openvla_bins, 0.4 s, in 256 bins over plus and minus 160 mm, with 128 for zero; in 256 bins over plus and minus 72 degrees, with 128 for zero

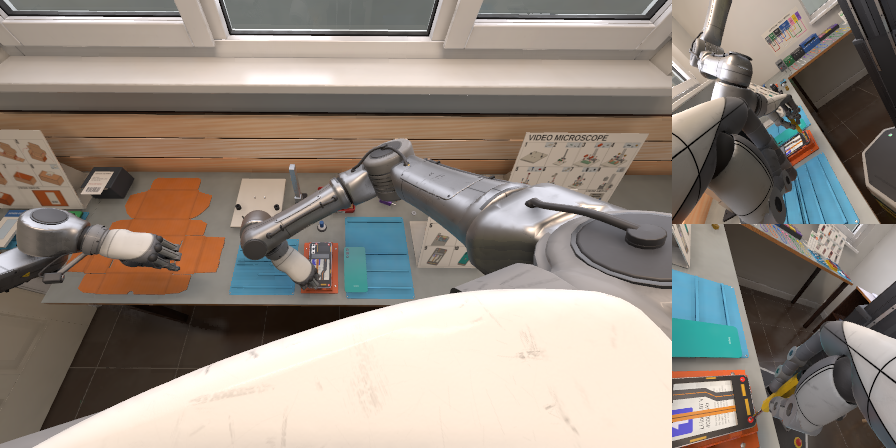R -85 161 744, 6 52 85, 78 51 -36, 4, tips 17 42 133, 26 62 135, 7 62 134, -11 36 73. L -408 108 625, 30 47 83, -95 15 26, 0, tips 23 -48 87, 19 -50 134, 6 -47 80, -11 -44 71. Base. Head -18 60. Camera 837, 0 -50 -87

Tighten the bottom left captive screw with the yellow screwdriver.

128 128 128 130 167 196 0 128 128 128 128 128 128 128 128 128 128 128 128 128 128 128 128 128 128 0 128 128 128 128 128 128 128 128 128 128 128 128 128 128 128 128 128
